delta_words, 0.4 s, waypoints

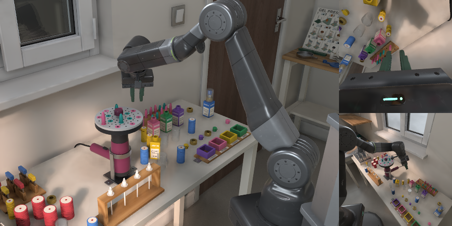R -108 624 1326, -5 94 33, -98 1 -18, 20. Base. Camera 831, 1 46 89, 100 -2 0

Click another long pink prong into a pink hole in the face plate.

R right 18 down 81 away 128 tipnear 1 ccw 1 B500500500
